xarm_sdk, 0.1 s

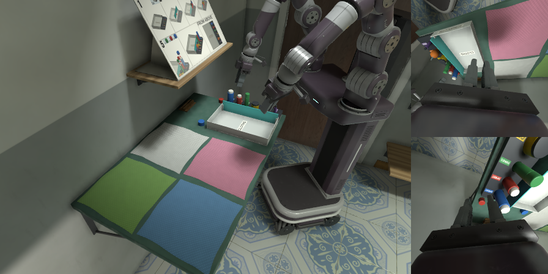R 416 -219 114, 24 -2 -97, 13 99 1, 36. L 441 188 216, 16 -34 -93, 90 45 -1, 15. Base. Camera 794 890 704, -13 -76 -64, -98 18 -1
right.set_servo_cartesian([416.3, -219.4, 114.1, 179.2, 14.2, 172.6])
right.set_gripper_position(325)
left.set_servo_cartesian([440.6, 187.9, 216.0, -179.6, 22.1, 116.6])
left.set_gripper_position(136)
base.move(0.0, 0.0, 0.0)

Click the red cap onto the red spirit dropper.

right.set_servo_cartesian([428.3, -229.3, 107.5, 179.4, 15.4, 179.6])
left.set_servo_cartesian([440.8, 188.1, 215.8, -179.6, 22.0, 116.6])
